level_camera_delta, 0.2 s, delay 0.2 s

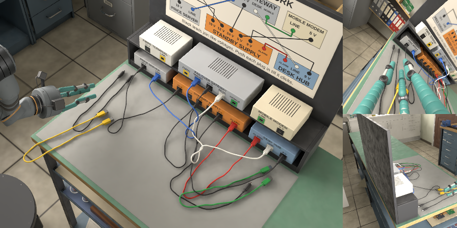R -245 1184 990, 72 35 60, 27 -94 23, 28. Base. Camera 1257, 3 80 60, 100 -4 0

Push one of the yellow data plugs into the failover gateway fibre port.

R502504404501511499500 B500500500
